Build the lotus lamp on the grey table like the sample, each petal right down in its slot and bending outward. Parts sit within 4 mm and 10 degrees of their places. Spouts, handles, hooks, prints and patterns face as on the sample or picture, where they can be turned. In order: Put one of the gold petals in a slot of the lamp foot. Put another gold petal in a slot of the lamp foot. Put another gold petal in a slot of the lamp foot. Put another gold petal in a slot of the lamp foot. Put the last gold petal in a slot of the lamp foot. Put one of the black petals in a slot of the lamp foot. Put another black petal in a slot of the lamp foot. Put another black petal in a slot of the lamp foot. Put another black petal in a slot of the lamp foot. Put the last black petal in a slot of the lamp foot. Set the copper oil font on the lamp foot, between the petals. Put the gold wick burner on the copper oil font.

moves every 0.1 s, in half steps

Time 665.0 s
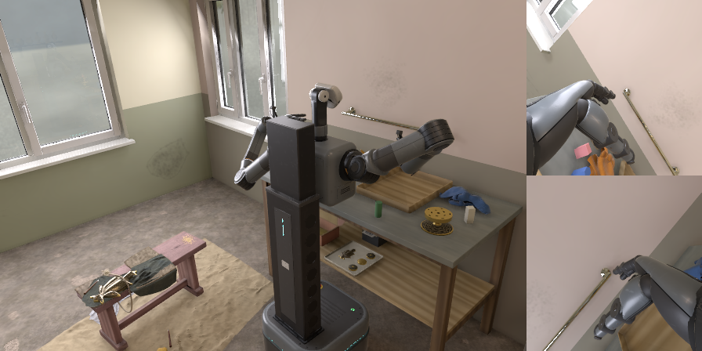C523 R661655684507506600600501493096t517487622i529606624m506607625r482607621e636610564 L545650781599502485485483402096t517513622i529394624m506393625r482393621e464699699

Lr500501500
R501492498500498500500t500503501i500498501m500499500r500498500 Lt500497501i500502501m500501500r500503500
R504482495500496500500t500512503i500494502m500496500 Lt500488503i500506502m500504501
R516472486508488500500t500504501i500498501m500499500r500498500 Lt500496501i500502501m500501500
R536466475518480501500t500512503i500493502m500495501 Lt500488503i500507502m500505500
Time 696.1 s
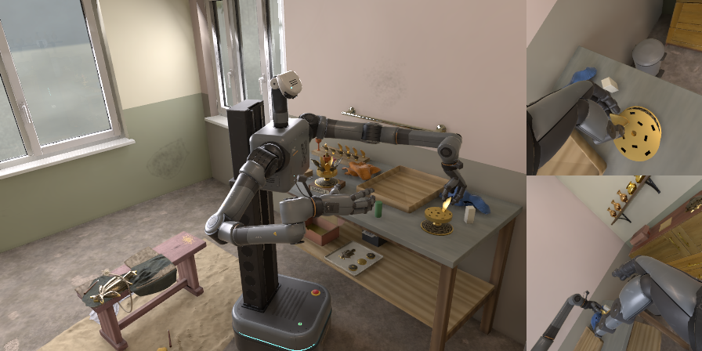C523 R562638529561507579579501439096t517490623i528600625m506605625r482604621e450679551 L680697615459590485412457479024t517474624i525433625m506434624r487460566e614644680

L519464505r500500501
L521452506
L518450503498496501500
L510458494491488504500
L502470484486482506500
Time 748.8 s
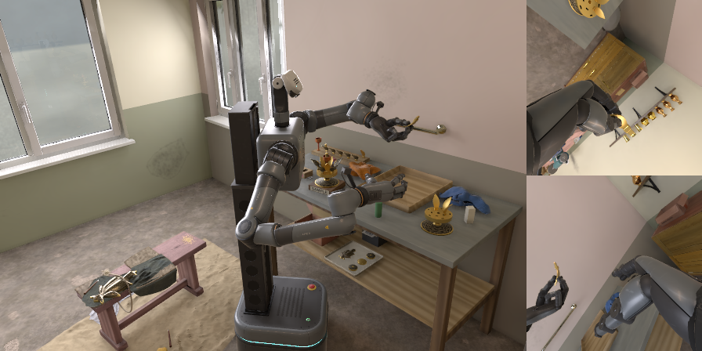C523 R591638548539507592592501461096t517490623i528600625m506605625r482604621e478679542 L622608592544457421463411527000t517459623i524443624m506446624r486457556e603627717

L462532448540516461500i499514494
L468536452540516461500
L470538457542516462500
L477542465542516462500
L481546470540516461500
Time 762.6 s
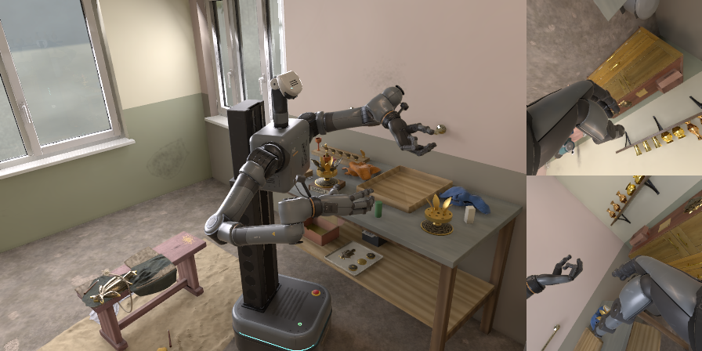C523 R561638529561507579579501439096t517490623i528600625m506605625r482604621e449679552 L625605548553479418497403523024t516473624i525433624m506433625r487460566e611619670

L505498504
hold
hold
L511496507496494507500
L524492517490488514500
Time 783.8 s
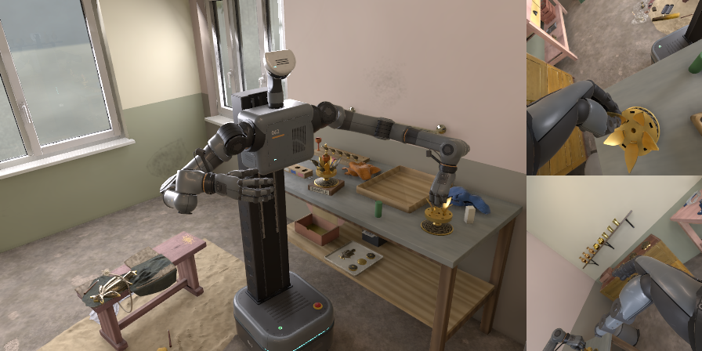C523 R490616515592507538538501407096t517490623i528600625m506605625r482604621e405656590 L664693603524592531560461569000t517457622i524443624m506446623r486457556e626638676

L500506500502506499500
L500506500502506499500
L498504499502504499500
L498506499
L501508498
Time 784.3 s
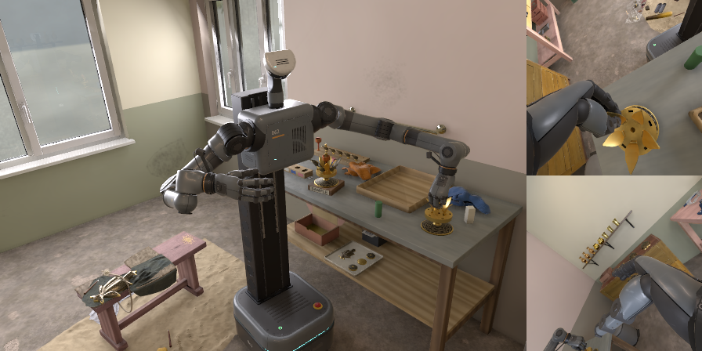C523 R490616515592507538538501407096t517490623i528600625m506605625r482604621e405656590 L663694603526591532563458566000t517457622i524443624m506446623r486457556e626638675

L501508498
L500508500
L499510502
L500512500
L500510500
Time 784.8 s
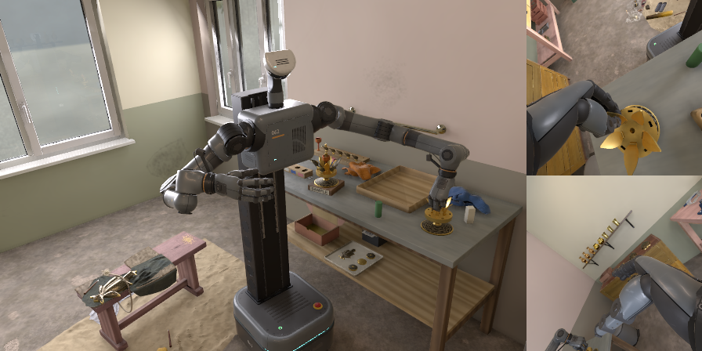C523 R490616515592507538538501407096t517490623i528600625m506605625r482604621e405656590 L664697603526591532563459566000t517457622i524443624m506446623r486457556e625640675

L500510500
L500508500
hold
hold
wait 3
Lt501491497i499507498m500505498
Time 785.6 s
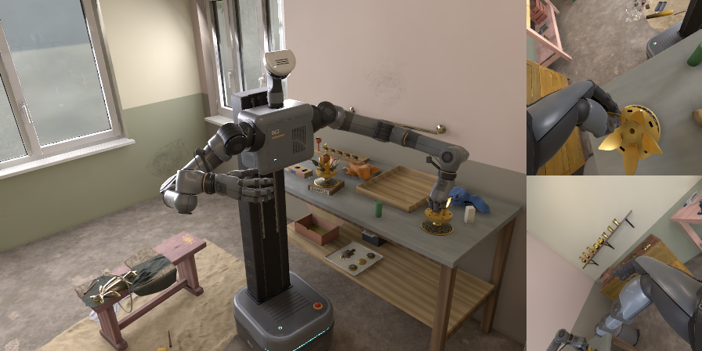C523 R490616515592507538538501407096t517490623i528600625m506605625r482604621e405656590 L664699603526591532563459566000t517457622i524443624m506446623r486457556e625640674

L499496502t501500500i500501500m500501500
Lt500501500i500499500m500499500
Lt500501500i500498500m500498500
Lt500501499i500498499m500498499
Lt500502500i500497500m500497500
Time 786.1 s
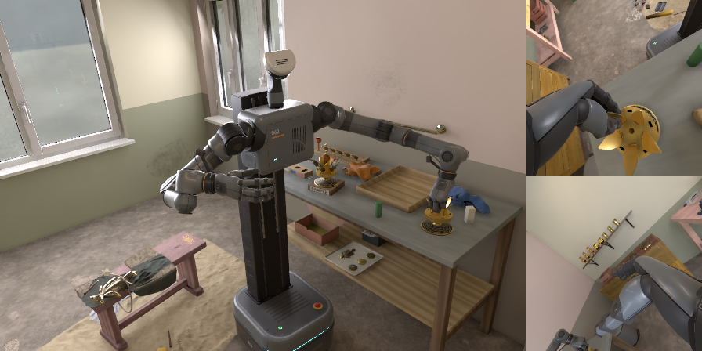C523 R490616515592507538538501407096t517490623i528600625m506605625r482604621e405656590 L664698603526591532563459566001t518460622i525441624m506443623r486457556e625640675

Lt499511500i501492500m500491500r500501504
Lt499511501i501492501m500491501r500501505
Lt499510501r500500506
L498500499i500499500r500501506
L497498497t500503501
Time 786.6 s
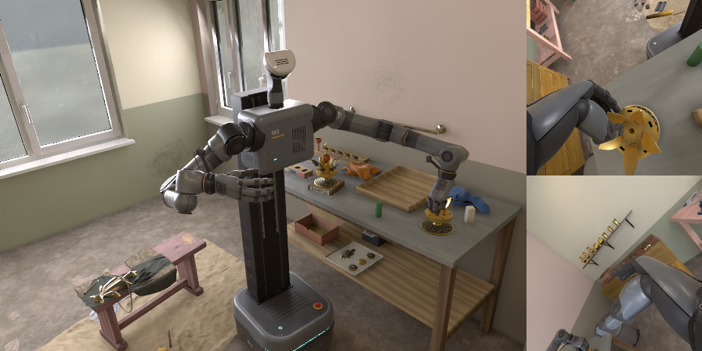C523 R490616515592507538538501407096t517490623i528600625m506605625r482604621e405656590 L664698603526591532563459566022t516472623i525433625m506434624r487458563e625640675

L498494493r500501504
L494484490r500501502
L489474487
L488464484
L488460482
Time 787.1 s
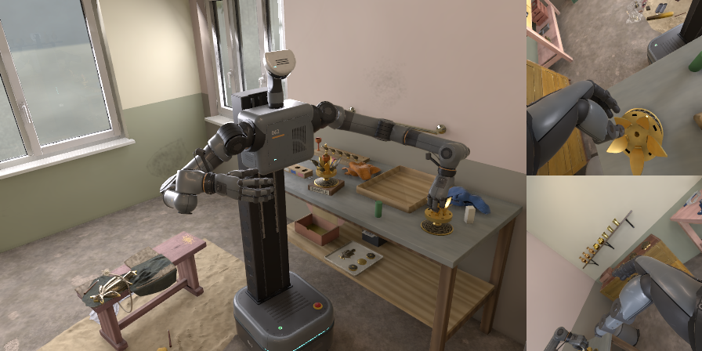C523 R490616515592507538538501407096t517490623i528600625m506605625r482604621e405656590 L662693600526591532563458566023t517473624i525433624m506434624r487460567e626638673

L490460485
L492462490
L495470495
L499480498
L500490500
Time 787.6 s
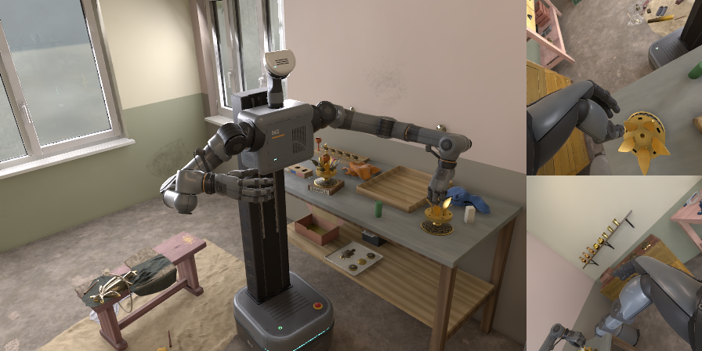C523 R490616515592507538538501407096t517490623i528600625m506605625r482604621e405656590 L660684598526591532563458566023t517473624i525433624m506434624r487460567e627635672

L500498500
hold
hold
B500500501
B500500506
B500500516
